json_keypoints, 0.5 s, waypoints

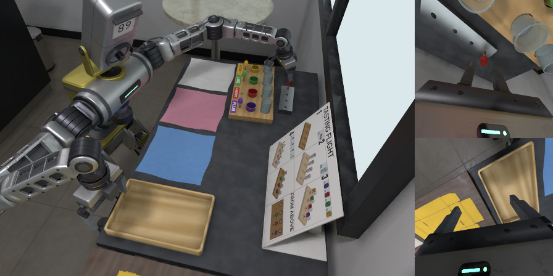R 305 -381 982, 0 0 -100, 0 100 0, 110. L 557 554 880, 27 22 -94, -62 79 1, 36. Base. Camera 697 -627 1665, -28 62 -73, 90 43 1
{"right": {"points": [304.8, -380.7, 1102.4, 305.0, -445.7, 982.4, 304.9, -315.7, 982.4]}, "left": {"points": [524.7, 528.1, 992.3, 539.4, 575.8, 879.7, 573.8, 532.0, 879.4]}, "base": [0.0, 0.0, 0.000]}

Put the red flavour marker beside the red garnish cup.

{"right": {"points": [304.8, -380.7, 1102.3, 304.9, -445.7, 982.3, 304.9, -315.7, 982.3]}, "left": {"points": [536.2, 539.1, 952.2, 551.5, 586.1, 839.4, 585.8, 542.2, 839.5]}}
